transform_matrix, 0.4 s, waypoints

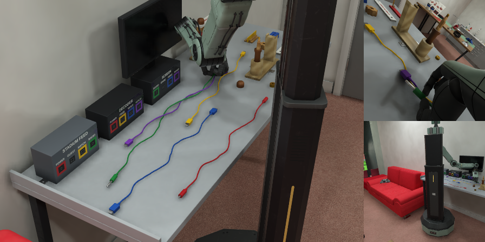R 130 -574 23, 0 -2 -100, -100 6 0, 0, tips 21 42 128, 26 67 131, 8 54 76, -14 52 67. Base. Camera 142 1333 1073, 6 -83 -56, -100 -7 0
matrix: -0.063 -0.998 0.001 0.130 -0.998 0.063 -0.020 -0.574 0.020 -0.002 -1.000 0.023; gripper: 0.000; thumb: 0.021 0.042 0.128; index: 0.026 0.067 0.131; middle: 0.008 0.054 0.076; ring: -0.014 0.052 0.067
base: 0.000 0.000 0.000

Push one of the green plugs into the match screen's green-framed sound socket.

matrix: 0.145 -0.989 -0.022 0.149 -0.986 -0.142 -0.089 -0.532 0.085 0.034 -0.996 0.051; thumb: 0.024 0.057 0.121; index: 0.028 0.052 0.122; ring: -0.013 0.051 0.067
